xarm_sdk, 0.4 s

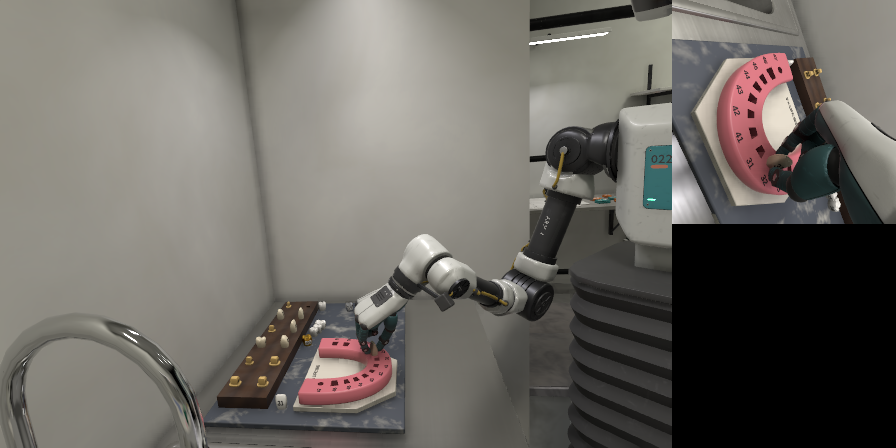R 445 -375 68, -7 -32 -94, 96 -27 2, 3, tips 15 33 124, 16 59 125, 7 44 65, -10 42 58, -21 41 53. Base. Camera 907 238 486, -54 -82 -19, -82 56 -9
arm.set_servo_cartesian([444.6, -374.8, 68.4, 178.9, 19.3, 74.2])
arm.set_gripper_position(29)
arm.move_thumb(14.6, 33.2, 124.5)
arm.move_index(15.7, 59.1, 125.4)
arm.move_middle(6.7, 44.0, 64.9)
arm.move_ring(-10.0, 42.3, 58.0)
arm.move_little(-21.3, 40.7, 52.8)
base.move(0.0, 0.0, 0.0)

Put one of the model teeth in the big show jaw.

arm.set_servo_cartesian([444.7, -374.7, 68.0, 179.0, 19.3, 74.2])
arm.set_gripper_position(108)
arm.move_thumb(14.5, 26.3, 124.5)
arm.move_index(14.7, 66.9, 125.5)
arm.move_middle(6.7, 42.0, 68.9)
arm.move_ring(-10.0, 42.3, 60.0)
arm.move_little(-21.3, 39.7, 56.8)
base.move(0.0, 0.1, 0.0)
